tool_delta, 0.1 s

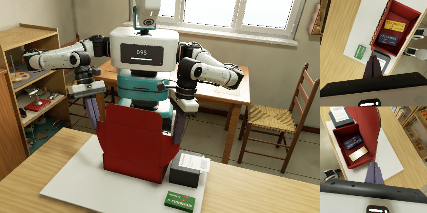R -216 548 810, 27 88 -40, -76 -7 -65, 2. L 86 529 716, -9 99 -10, -29 7 95, 2. Base. Camera 733, 3 49 87, 100 -5 0

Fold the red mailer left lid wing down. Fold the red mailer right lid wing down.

R500486501490501516498 L499511501503502481498 B500500500
